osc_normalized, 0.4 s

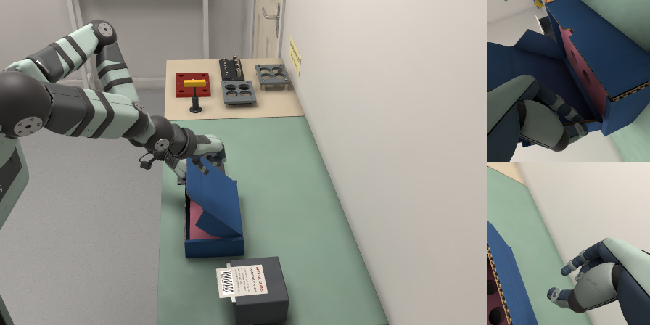R 536 131 212, 19 14 -97, 78 59 23, 12, tips 13 22 104, 13 56 105, 5 36 62, -9 34 55. L 510 238 90, 81 25 -52, -34 94 -7, 0, tips 12 -24 104, 16 -34 102, 6 -38 53, -8 -36 47. Base. Camera 603 -710 878, 1 79 -61, 100 2 3

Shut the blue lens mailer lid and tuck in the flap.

[0.009, 0.202, -0.007, 0.071, 0.041, -0.090, 0.70, 0.000, 0.000, 0.000, 0.000, 0.000, 0.000, 0.000, 0.000, 0.000, 0.000, 0.000, 0.000, 0.000, 0.000, 0.000, 0.000, 0.000, 0.000, 1.00, 0.000, 0.000, 0.000, 0.000, 0.000, 0.000, 0.000, 0.000, 0.000, 0.000, 0.000, 0.000, 0.000, 0.000, 0.000]
